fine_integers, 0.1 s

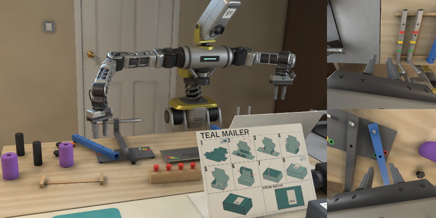R 320 -649 95, -1 0 -100, 45 -89 0, 44. L 338 308 216, 0 1 -100, -26 -97 -1, 30. Base. Camera 1816 -946 670, -89 36 -28, 36 93 4
32024,-64910,9492,30568,7242,-93,4382,33841,30752,21609,-31088,4071,-20,2965,0,0,0

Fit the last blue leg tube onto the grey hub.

32178,-64063,9492,30600,7109,-93,4382,33838,30757,21611,-31088,4069,-21,2965,-2,0,1
